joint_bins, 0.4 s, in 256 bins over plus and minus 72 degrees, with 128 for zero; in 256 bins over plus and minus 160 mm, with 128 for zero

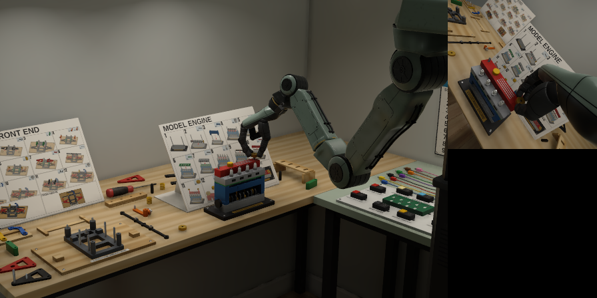R joints 9 29 103 20 -100 -25, 689 -8 996, 0 0 -100, 90 43 0, 16, tips 20 39 148, 31 73 149, 8 75 149, -13 51 68. Torso joints 645. Base. Camera -873 1419 1648, 74 -61 -29, -64 -77 0

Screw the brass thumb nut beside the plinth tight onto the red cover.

120 123 136 102 132 161 3 128 128 128 128 128 128 128 128 128 128 128 128 128 128 128 128
